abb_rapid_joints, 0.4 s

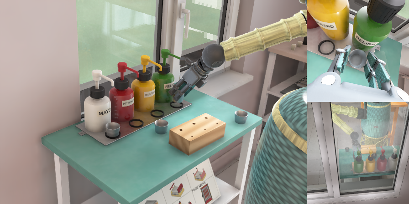R joints 125 46 47 115 -105 -42 58, 795 -180 70, 54 19 -82, 32 -95 -1, 47. Torso joints 453. Camera -298 719 751, 72 -51 -46, -56 -83 5
MoveAbsJ [125.5,45.7,47.0,115.0,-105.3,-41.8,57.5], vmax, fine, tool0;
g_MoveTo 47.4;
Set_torso [453.2];

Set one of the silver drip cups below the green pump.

MoveAbsJ [123.2,45.3,47.0,114.4,-107.9,-41.0,59.0], vmax, fine, tool0;
g_MoveTo 45.9;
Set_torso [454.1];
